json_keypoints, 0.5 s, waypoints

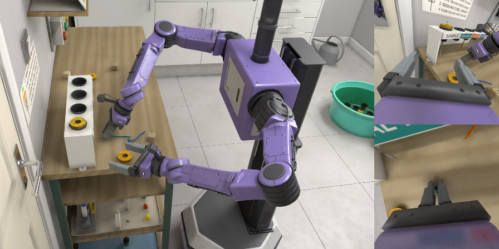R 608 -12 26, 50 0 -87, 1 -100 0, 13. L 555 202 108, 84 -53 -11, -53 -85 0, 94. Base. Camera 556 1084 961, -18 -76 -63, -98 17 8
{"right": {"points": [548.5, -12.8, 130.0, 607.8, 4.1, 25.7, 608.0, -28.9, 25.7]}, "left": {"points": [454.5, 266.0, 120.6, 525.1, 154.2, 107.4, 585.8, 250.7, 107.7]}, "base": [0.0, 0.0, 0.000]}

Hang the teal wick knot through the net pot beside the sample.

{"right": {"points": [541.4, -11.4, 233.5, 600.8, 5.1, 129.3, 601.1, -26.9, 129.3]}, "left": {"points": [454.2, 265.7, 121.1, 524.9, 153.9, 108.0, 585.6, 250.4, 108.3]}, "base": [-0.1, 0.0, 0.000]}
